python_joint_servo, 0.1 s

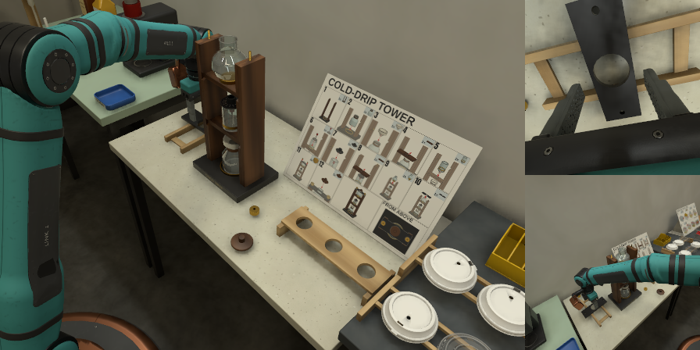R joints -8 21 93 0 66 -66, 826 110 72, 0 0 -100, -96 27 0, 70. Base. Camera -48 -600 804, 65 37 -67, 50 -87 0
arm.servo_j([-0.144, 0.358, 1.631, -0.002, 1.151, -1.152])
arm.gripper.move(0.070)
base.move(0.000, 0.000, 0.000)

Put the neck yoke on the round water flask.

arm.servo_j([-0.142, 0.373, 1.657, -0.004, 1.107, -1.157])
